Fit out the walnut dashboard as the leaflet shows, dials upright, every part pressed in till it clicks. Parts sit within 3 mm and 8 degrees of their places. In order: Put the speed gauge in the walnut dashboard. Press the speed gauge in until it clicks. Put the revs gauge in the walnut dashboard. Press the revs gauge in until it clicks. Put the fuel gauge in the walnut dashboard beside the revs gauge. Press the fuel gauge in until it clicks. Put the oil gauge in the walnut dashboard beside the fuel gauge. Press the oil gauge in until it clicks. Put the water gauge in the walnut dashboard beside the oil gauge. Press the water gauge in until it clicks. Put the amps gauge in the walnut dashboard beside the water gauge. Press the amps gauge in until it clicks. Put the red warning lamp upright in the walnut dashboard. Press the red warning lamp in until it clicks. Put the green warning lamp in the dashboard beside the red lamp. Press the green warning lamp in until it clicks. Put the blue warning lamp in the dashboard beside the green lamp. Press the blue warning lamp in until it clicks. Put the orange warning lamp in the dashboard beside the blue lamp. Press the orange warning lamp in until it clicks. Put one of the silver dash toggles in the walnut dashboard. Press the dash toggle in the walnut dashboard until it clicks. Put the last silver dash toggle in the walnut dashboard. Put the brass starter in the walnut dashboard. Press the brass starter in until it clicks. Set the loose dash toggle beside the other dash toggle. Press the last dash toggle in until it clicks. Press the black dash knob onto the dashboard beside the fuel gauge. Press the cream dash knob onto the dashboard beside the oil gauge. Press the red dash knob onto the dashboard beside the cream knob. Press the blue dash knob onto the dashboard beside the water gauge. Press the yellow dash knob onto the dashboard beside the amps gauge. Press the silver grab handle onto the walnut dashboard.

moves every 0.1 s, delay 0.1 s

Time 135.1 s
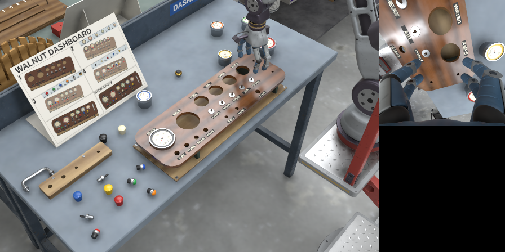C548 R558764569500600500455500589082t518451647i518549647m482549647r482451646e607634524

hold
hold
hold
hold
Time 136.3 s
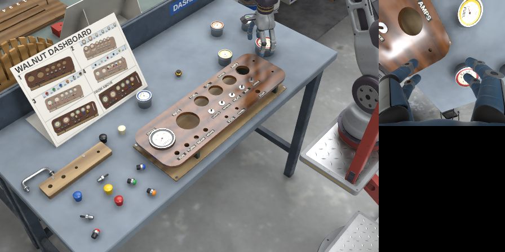C548 R569766600500600499475500597094t518445647i518555647m482555647r482445647e609641541

R518517547501510500500
R516517542501509500500
R511516530501506500500
R506513518500504500500
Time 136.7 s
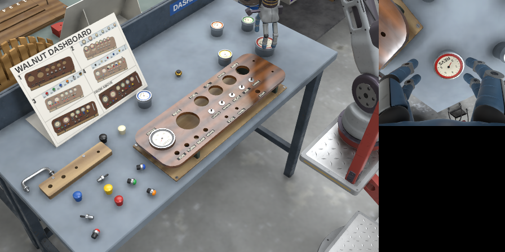C548 R576773617500600500488500599094t518445647i518555647m482555647r482445647e609649554

R503507508
R501503503
hold
hold
hold
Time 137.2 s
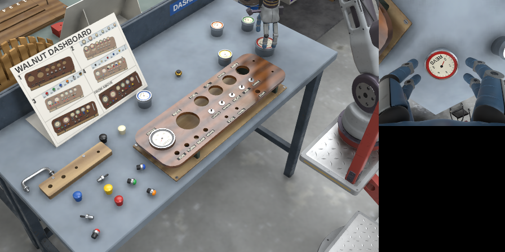C548 R577775619500600500490500599094t518445647i518555647m482555647r482445647e609651556

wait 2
R500508499501500500500t500507500i500497500m500497500r500504500
R501515499t500508500i500496500m500495500r500505500
R501516499i500496500m500495500r500505500
R501512500t500501500i500495500m500495500r500505500
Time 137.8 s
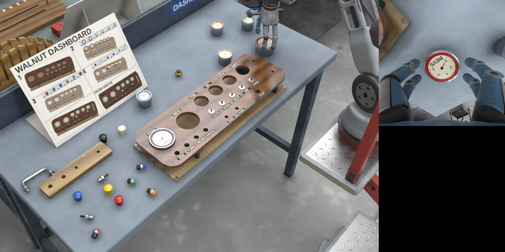C548 R577779619500600500490500599085t518452647i518552647m482552647r482449646e608652558

R500508500i500495500m500495500r500505500
R500504500i500495500m500495500r500505500
Rt500501500i500495500m500495500r500505500
R500501500t500503500i500495500m500499500r500501500
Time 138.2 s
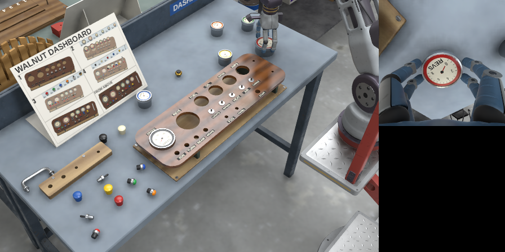C548 R577782619500600501490499599078t518453647i518546647m482548646r482453646e608653559

Ri500500499m500501500
Rt500503500i500501500m500501500
Rt500499500i500498500m500497500r500503500
Rt500506500i500486500m500486500r500513500
Rt500513499i500477498m500476498r500523498
Rt500518498i500471496m500471496r500529496
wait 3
R499489498500499500500
R498476496500498500500
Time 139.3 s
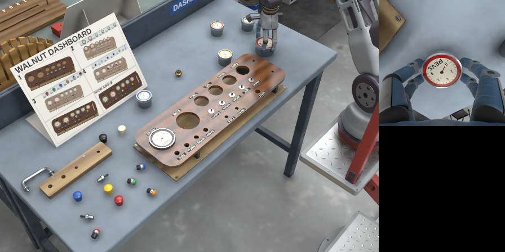C548 R577782619500600500490500599072t519456647i518544647m482545647r482455646e608653558

R492463489500495500500
R486456481500492500500
R479456470500488500500
R473463462500484500500
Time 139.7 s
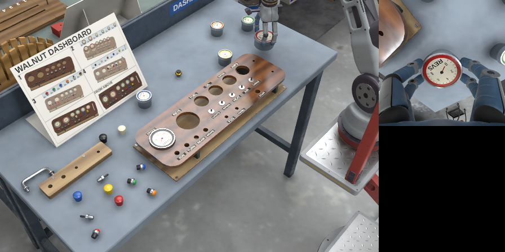C548 R573766613500600501480499598072t519456647i518544647m482545647r482455646e609643546

R469472457500482500500
R468479454499481500500
R467485452499480500500
R466489451500479500500
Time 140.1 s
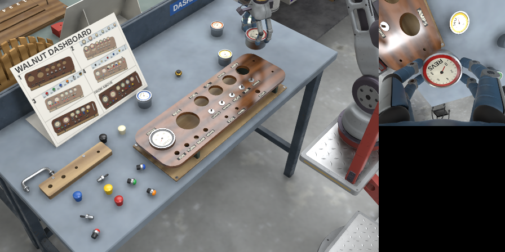C548 R559755593500600501454499589072t519456647i518544647m482545647r482455646e607637532

R466491451500479500500
R466494451499480500500
R466497451499480500500
R465499451499479500500
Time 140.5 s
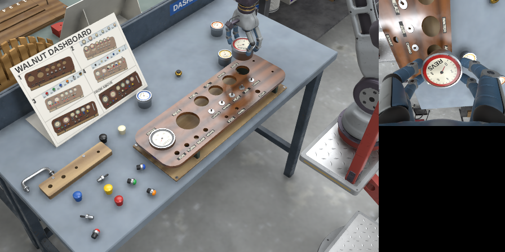C548 R544752572500600501429499570072t519456647i518544647m482545647r482455646e603635522

R466500450499479500500
R466502450500480500500
R466504451500480500500
R465505451499479500500
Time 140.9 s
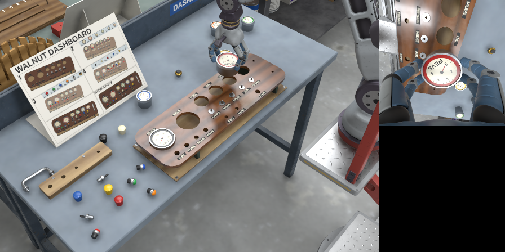C548 R529752550500600501411500545072t519456647i518544647m482545647r482455646e596636514

R465506451499479501500
R466507451499480501500
R466509452499480500500
R466510452500480500500
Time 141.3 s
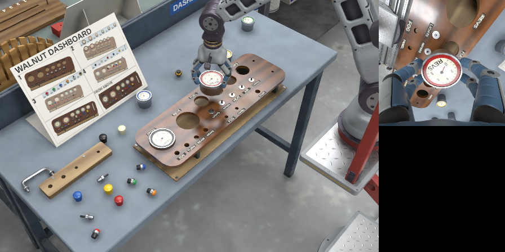C548 R514756529500600501401500515072t519456647i518544647m482545647r482455646e586640506

R468512454500480501500
R471512458499482501500
R478512469499487500500
R487509481500492500500
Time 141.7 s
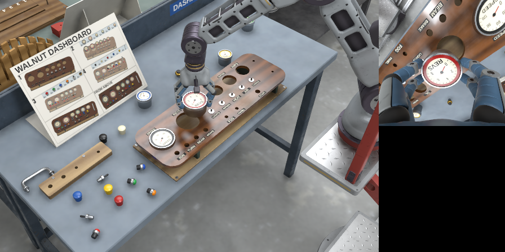C548 R500761510500600501401500487072t519456647i518544647m482545647r482455646e576646499

R494505491
R498502497
hold
hold
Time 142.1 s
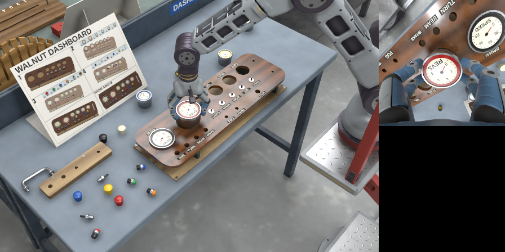C548 R498764506500600501402500482072t519456647i518544647m482545647r482455646e575647498

R500498500
hold
R500499500500499500500
hold
hold
